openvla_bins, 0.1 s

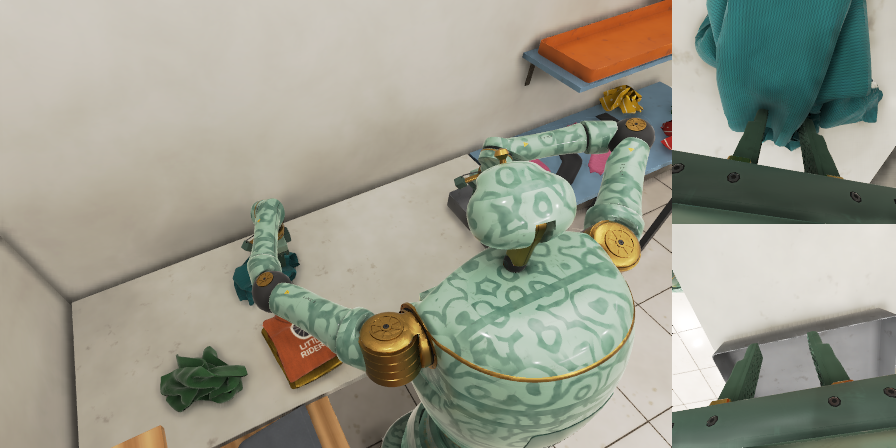R 411 -36 1223, 6 66 75, -41 -67 62, 50. L -174 107 1339, 6 65 76, -42 -67 61, 35. Base. Camera 1914, -6 -66 -75

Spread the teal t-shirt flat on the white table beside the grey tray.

128 128 128 128 128 128 117 128 127 129 128 128 128 63 128 128 128
